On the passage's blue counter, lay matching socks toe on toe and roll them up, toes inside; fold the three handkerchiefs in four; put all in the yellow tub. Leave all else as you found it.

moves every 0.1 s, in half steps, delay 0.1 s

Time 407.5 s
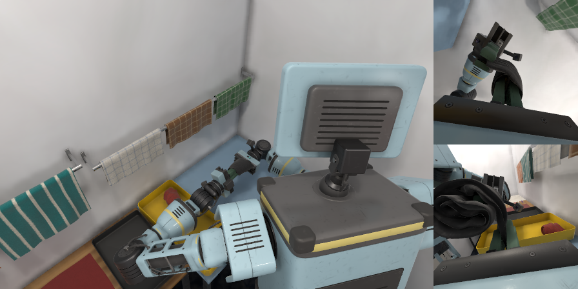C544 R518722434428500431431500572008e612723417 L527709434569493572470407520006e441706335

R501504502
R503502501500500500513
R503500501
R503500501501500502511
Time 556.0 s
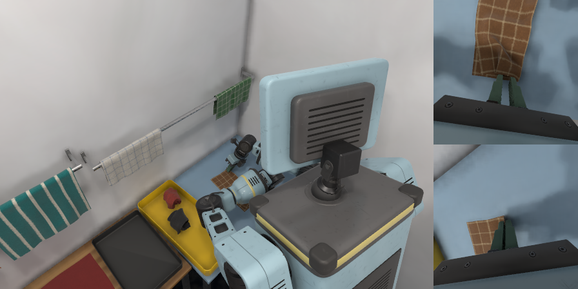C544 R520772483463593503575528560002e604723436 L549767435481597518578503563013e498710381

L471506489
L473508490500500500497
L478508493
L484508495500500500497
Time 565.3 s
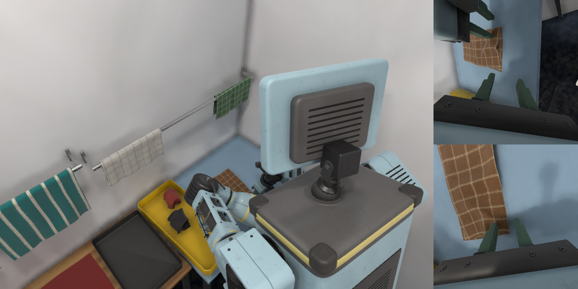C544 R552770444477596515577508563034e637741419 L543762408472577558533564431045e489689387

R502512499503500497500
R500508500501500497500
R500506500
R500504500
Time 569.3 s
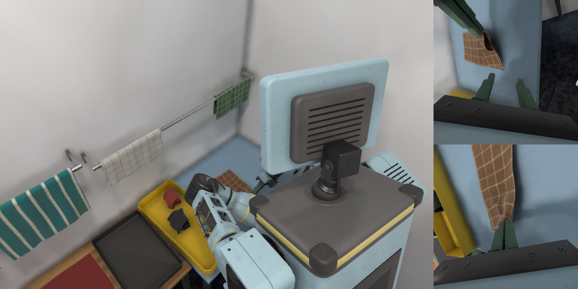C544 R549760441449585488568548555002e641741417 L543762408472577558533564431045e489689387

R496474499484500516500
R496476499486498515500
R497484499491498510500
hold
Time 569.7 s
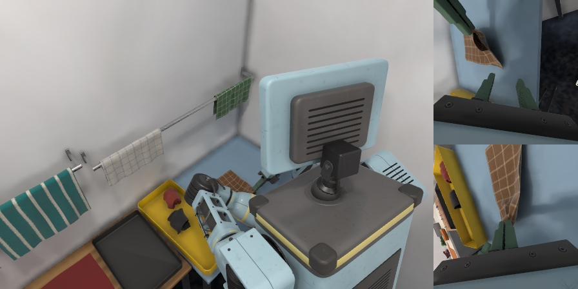C544 R548756441441578479562560550002e642742415 L543762408472577558533564431045e489689387

R500500500
hold
L501502502
L501506510502498499500
L504510518
L503512522502498499500
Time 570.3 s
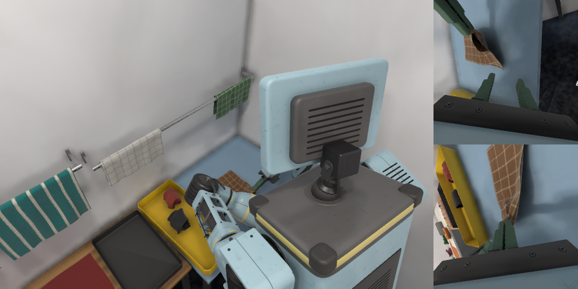C544 R548755441440577478561562550002e642742415 L544763409471576558534565431045e490689387

L503514522503498501500
L503514520
L503512520501496502500
L501508521
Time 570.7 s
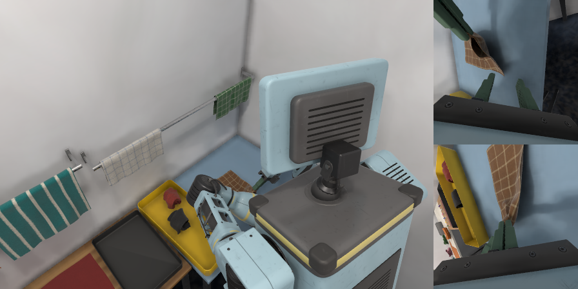C544 R548755441440577478561562550002e642742415 L544765414470575559534566433045e491691387

L499508522502498499500
L496506520502498499500
L496506518503496501500
L498504518
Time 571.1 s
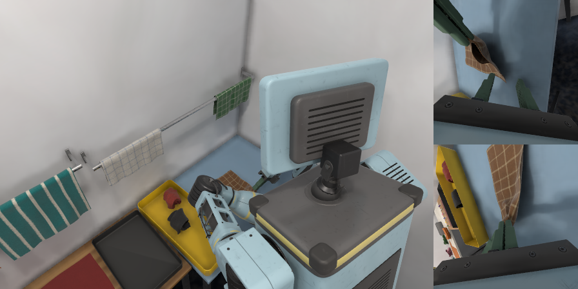C544 R548755441440577478561562550002e642742415 L544767418468575558536566434045e492692388

L495504516500500500500e501492502
L495502516
L493502517
L493502517
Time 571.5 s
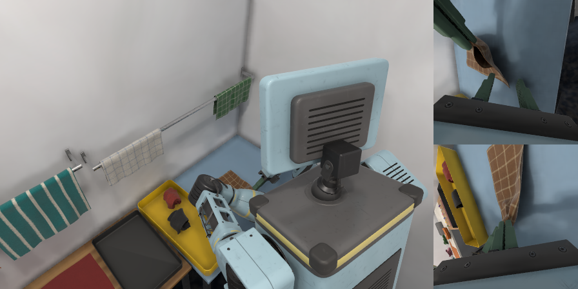C544 R548755441440577478561562550002e642742415 L543768422468574559536567435045e493691388

L493500517
L493500517
L491502518
L491502518
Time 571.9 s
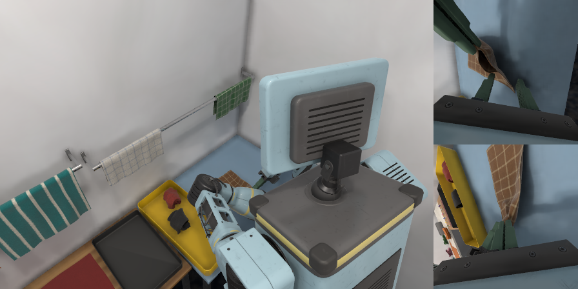C544 R548755441440577478561562550002e642742415 L541768426468574559536567435045e492690388

L492502515
L490500514
L490500514
hold
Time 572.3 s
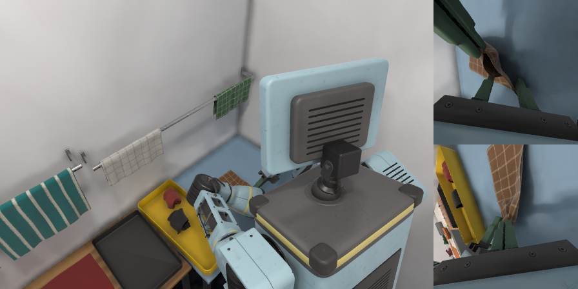C544 R548755441440577478561562550002e642742415 L539769429467574559536567435045e491690387

L499500503
L500500500
hold
L500500500500500500496
L500502500
L501504497500500500496
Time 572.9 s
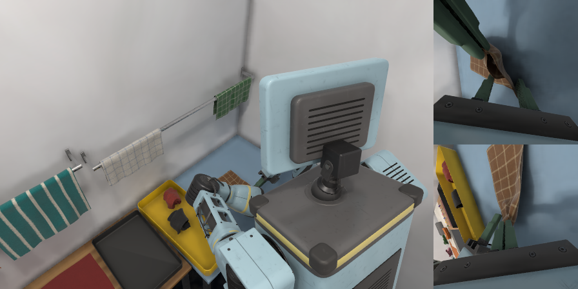C544 R548755441440577478561562550002e642742415 L539769430468574559536567435044e490689387

L503506497500500500496
L503506497
L503506495500500500496
L503506495
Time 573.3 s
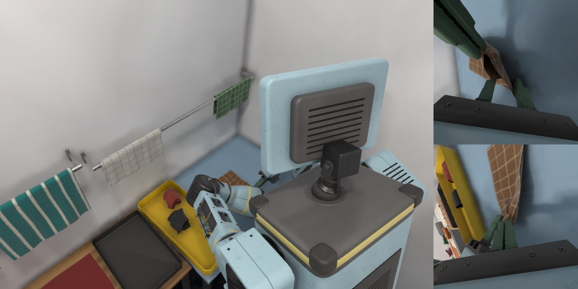C544 R548755441440577478561562550002e642742415 L539770430468574559536567435037e491690387

L503506495500500500496
L503506495
L503506495500500500496
L504508492
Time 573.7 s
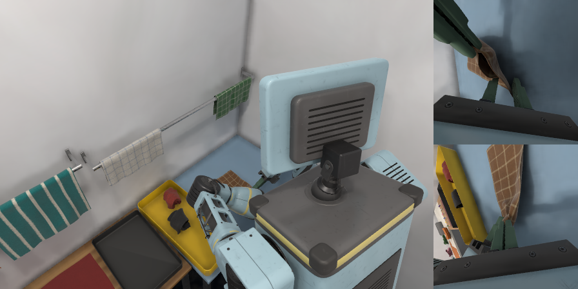C544 R548755441440577478561562550002e642742415 L539771429467574559536567435028e491691387

L504508494500500500496
L504508492
L503506495497500499496e505498503
L503506497497500499500
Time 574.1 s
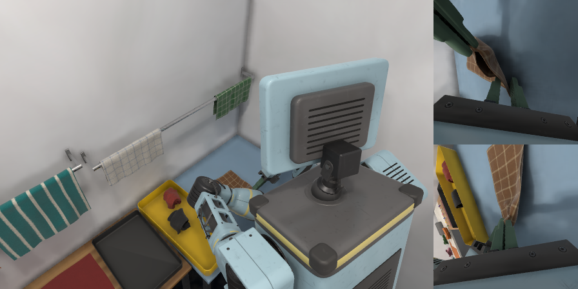C544 R548755441440577478561562550002e642742415 L540771428467574559536568436019e492692387

L502502499500500500496
hold
L498500501500500500497
hold
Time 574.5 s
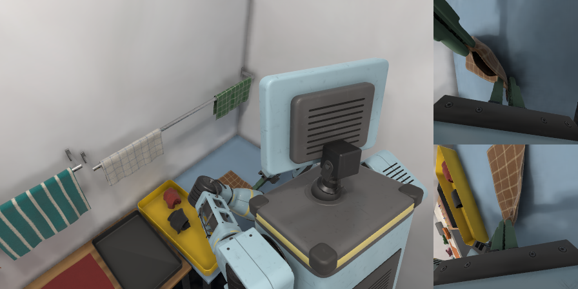C544 R548755441440577478561562550002e642742415 L540772427467574559536567435011e492692387

L500500500500500500497
hold
hold
hold
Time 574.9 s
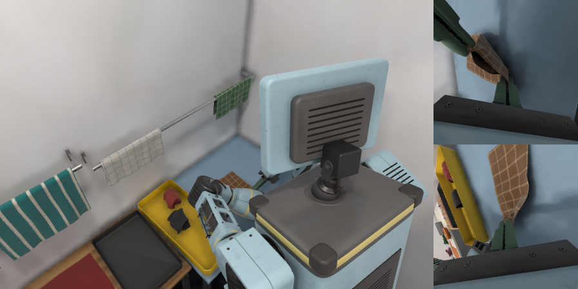C544 R548755441440577478561562550002e642742415 L540772427467574559536567435002e492692387

R503498501 L497490499
R503496503 L494482496500500500506
R503494503 L494476496
R503494501 L494474496
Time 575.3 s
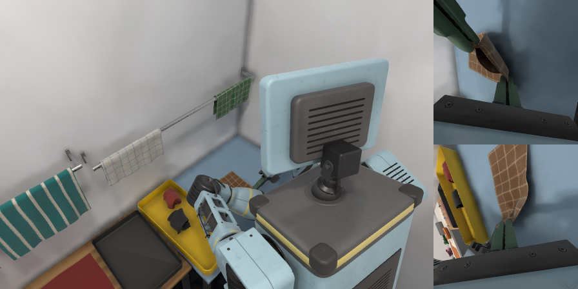C544 R548754441440577478561562550002e642742416 L539770427467574559536567435002e491691387

R504494501 L494472496
R503494503 L494474496
R503492503499502503500 L495472497497502499500
R501490504497502505500 L495470497
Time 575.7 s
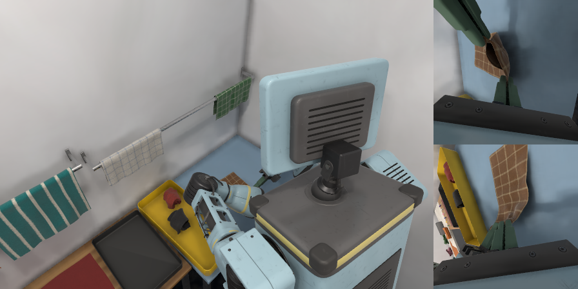C544 R549753442440577478561562550002e642741416 L538764426468574559536567435002e489687387

R501488502496502508500 L495468497497502499500e488470502
R501488504497504510500 L493466498
R501486504497504510500 L493464498497502499500
R501484504496502508500 L493464498
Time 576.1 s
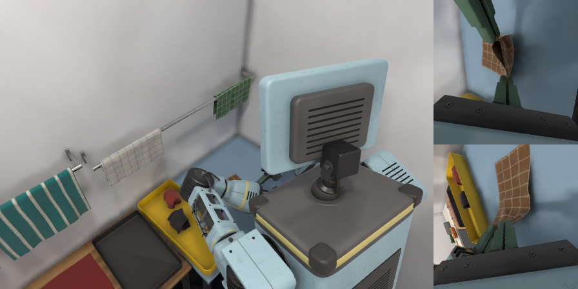C544 R549751442435573478558567547002e643742415 L537756426469575558536566434002e486682387

R499484504498502507500 L494462500497502499500
R499484504498502507500 L494462500497504499500
R499480504 L496460499498502501500
R499478504 L496462499
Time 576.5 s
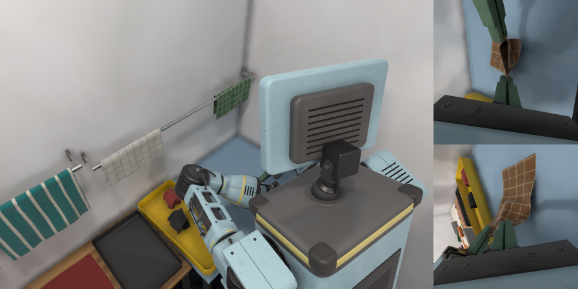C544 R549747442431568477555571544002e644742415 L536748426471577558535564432002e482676386

R500474506 L496460501
R502472506 L496460499e492468496
R500468506e489494512 L496456499e492466496
R500466506e486494513 L496456499e492468494
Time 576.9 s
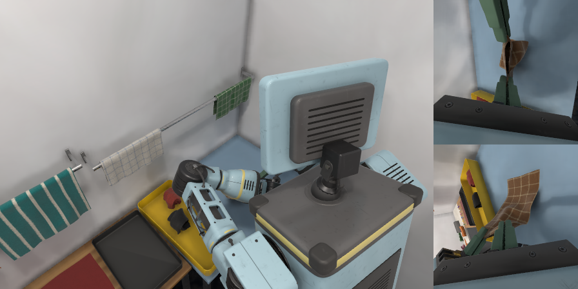C544 R549741443430568477555571544002e643741417 L535740426471576557535564432002e481670386

R499464504 L496456499
R500460506 L496454501
R500458506 L496454501
R501454508 L496454499
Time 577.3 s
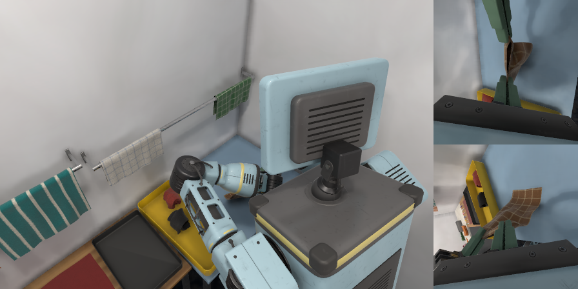C544 R548732443430568476554571544002e640739421 L535730427471577557535564432002e479664384

R501452508 L494452500
R499450509 L496450501
R499448509 L496450501
R500450506 L496454501e495466491
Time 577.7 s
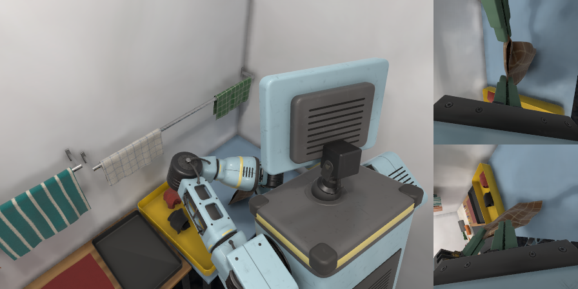C544 R547722444430568476554571544002e637736427 L534720427471577557535564432002e477659383

R502468506e496482525 L496470499
hold
R501500504
R501500504
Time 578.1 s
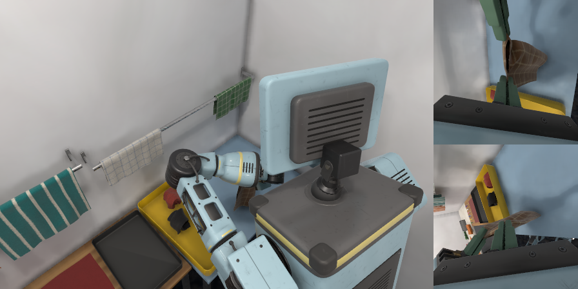C544 R547716444430568476554571544002e635732431 L534715427471577557535564432002e477654382

L499498498
hold
hold
hold
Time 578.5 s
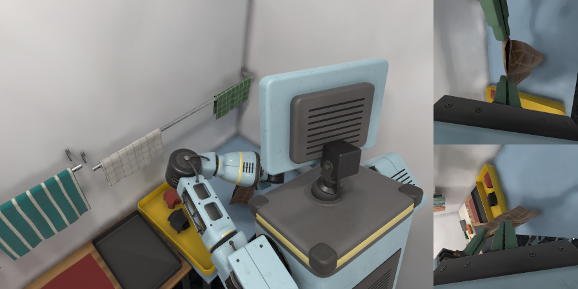C544 R547716444430568476554571544002e635732431 L534715427471577557535564432002e477654382

hold
hold
hold
hold
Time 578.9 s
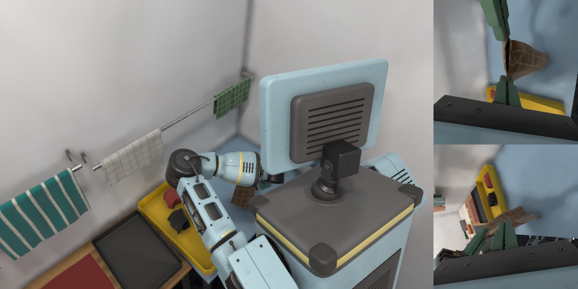C544 R547716444430568476554571544002e635732431 L534715427471577557535564432002e477654382

hold
hold
hold
hold
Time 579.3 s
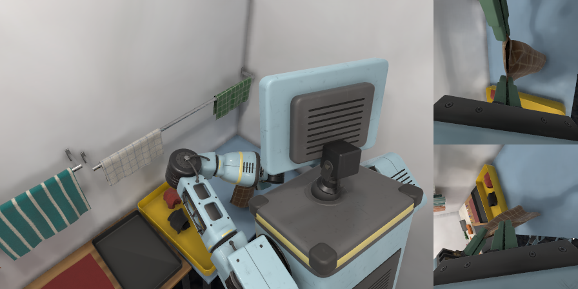C544 R547716444430568476554571544002e635732431 L534715427471577557535564432002e477654382

hold
hold
hold
hold
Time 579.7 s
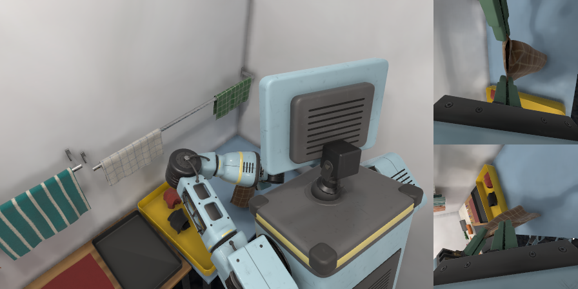C544 R547716444430568476554571544002e635732431 L534715427471577557535564432002e477654382

hold
hold
hold
hold
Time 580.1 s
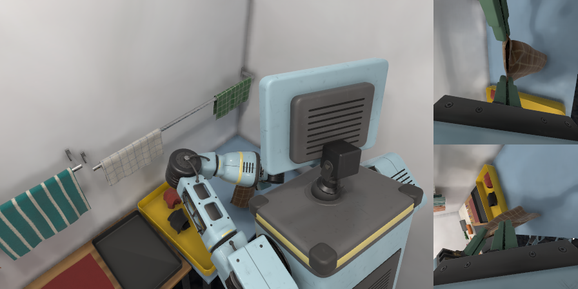C544 R547716444430568476554571544002e635732431 L534715427471577557535564432002e477654382

hold
hold
hold
hold
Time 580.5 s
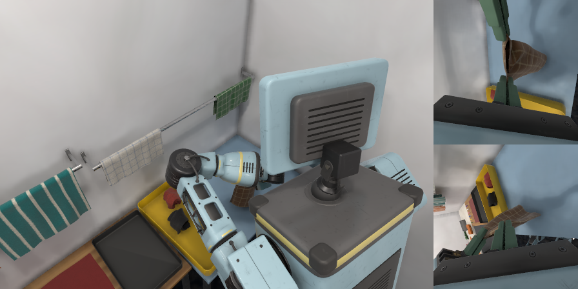C544 R547716444430568476554571544002e635732431 L534715427471577557535564432002e477654382

hold
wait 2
R501496504 L498502501
R502490506 L497504503
R502490506 L495506504
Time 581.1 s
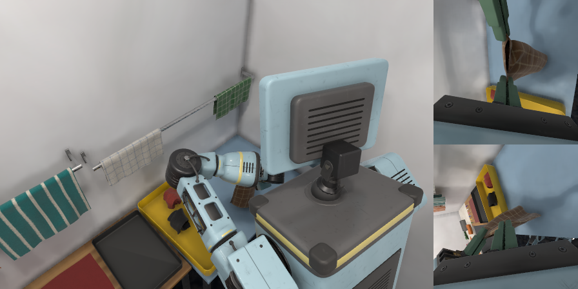C544 R547715444430568476554571544002e635732432 L534715428471577557535564432002e477654382

R500494506 L494508506
R498500507 L492510509
R494506508 L491514510
R491514511 L489518512
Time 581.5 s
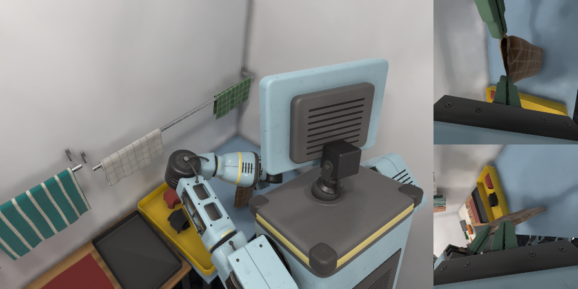C544 R547714445430568477555571544002e634731433 L533716429471577557535564432002e476655382

R490520514 L487520513
R488524515 L488522515
R487526517 L486524515
R485526518 L486524515
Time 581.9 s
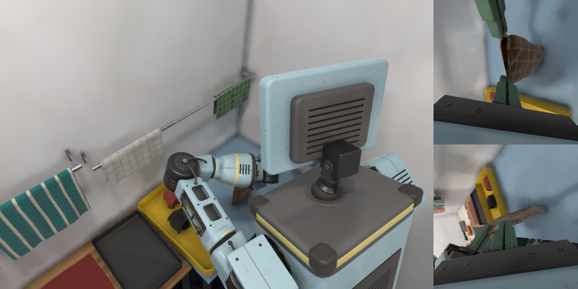C544 R545718448431568477555571544002e633732432 L530721432471577557535564432002e475658381

R485524518 L485522518
R483522518 L485522518
R484522520 L483522518
R482522521 L479522520
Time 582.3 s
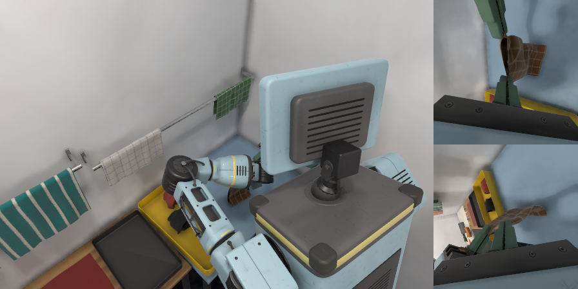C544 R541723452431568477555571544002e632732432 L527726435471576557535564432002e474661381

R480522522 L478522522
R479522524 L479522524e492508496
R477524525 L479522524e495506497
R475522525 L477522525
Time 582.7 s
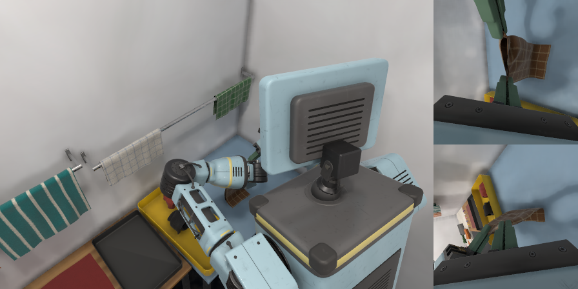C544 R537728457431568477555571544002e629732432 L523731440471577557535564432002e472664380

R475522525 L475522525
R475522525 L475522525
R475520527 L475520525
R475518527 L475518527
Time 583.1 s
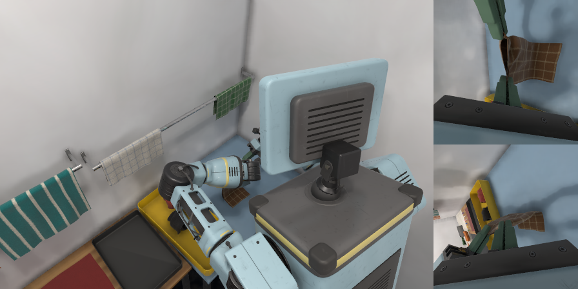C544 R532733462431568477555571544002e625731434 L517735446470577557535564432002e471666379

R475518525 L475516527
R477518525 L477518525
R477516525 L476516523
R477516525 L477516525e499504498
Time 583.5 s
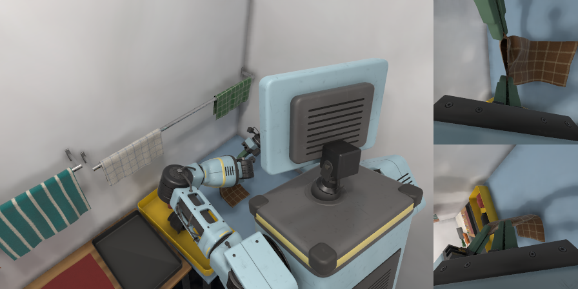C544 R526737468431568477555571544002e620728435 L512739451470576557535564432002e470669379

R475514525e472490503 L475514525e500502500
R475514525e470490504 L477514525
R475516525 L477516525
R475512527 L475512527
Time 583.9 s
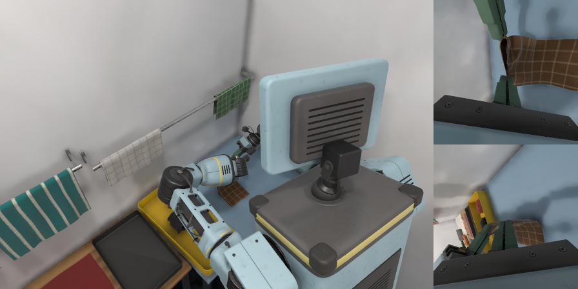C544 R522740473431568477555571544002e614726436 L508742456470576557534564432002e470670379

R475512527 L475514525
R475512527 L475512525
R475512525 L475510527
R475512525 L475510527
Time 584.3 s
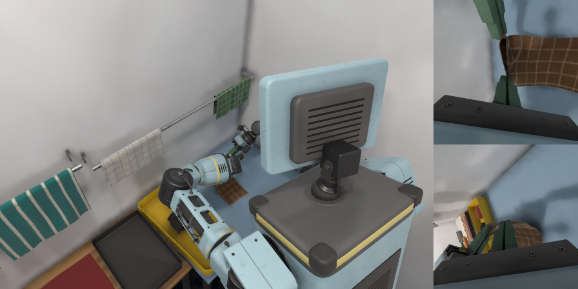C544 R517743478431568477555571544002e607722439 L502745461470576557535564432002e470673379

R477510525 L477510525
R486504515 L486506515
R496502506
L500498500
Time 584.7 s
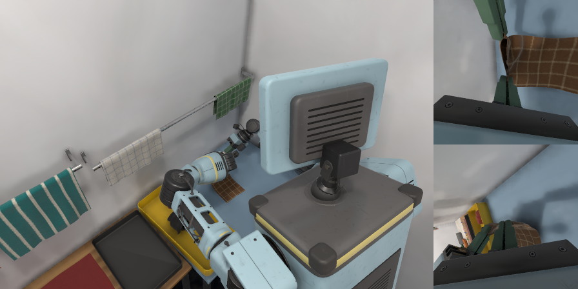C544 R511745484431568476555571544002e602717440 L497748467470577557534564432002e471675379

hold
hold
hold
R503504497 L503506497
R506508494 L506510492
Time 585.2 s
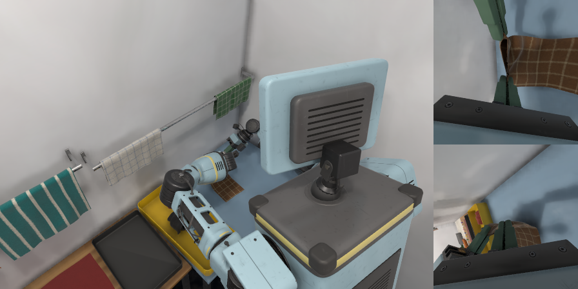C544 R511745484431568477555571544002e601717440 L497747467470576557534565432002e471675379

R509512490 L507512489
R509514489 L507510489
R509514489 L509510489e500500500
R511512490 L509510489e502498499
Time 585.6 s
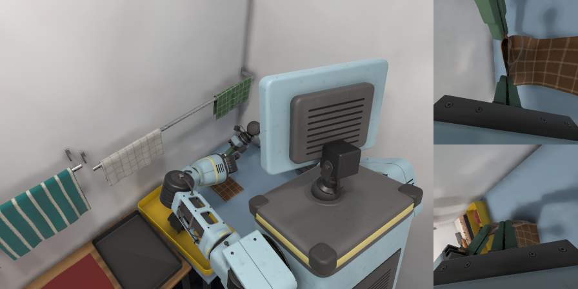C544 R513747482431568477555571544002e604719439 L498749466470576557534565432002e471676379

R513512489 L509510490
R513510487 L511510488
R512514485 L512514485499500498500
R512510485 L510510486
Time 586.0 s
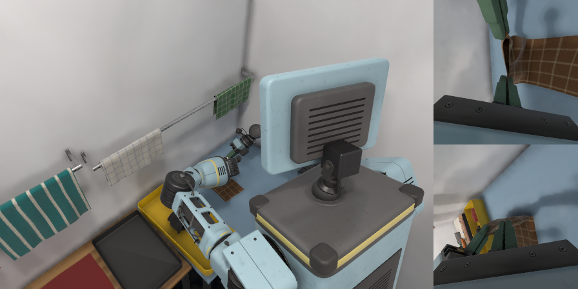C544 R515750479431568477555571544002e607722437 L500752463470576557534565432002e471676379

R514512485 L510508486
R516512484 L513510483
R515510482 L513510483
R515510482 L515510482
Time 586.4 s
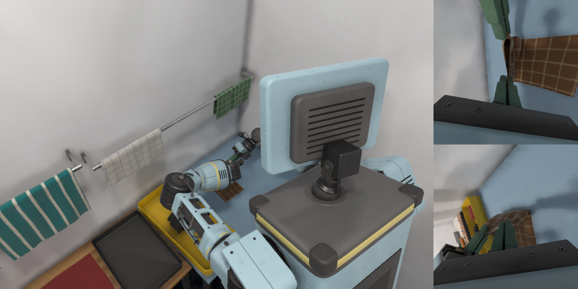C544 R518752476431568477555571544002e611726435 L503754460471577557535564432002e471678379

R517512482 L515510482
R517512482 L515510482
R517512482 L515510482
R517512482 L515512482
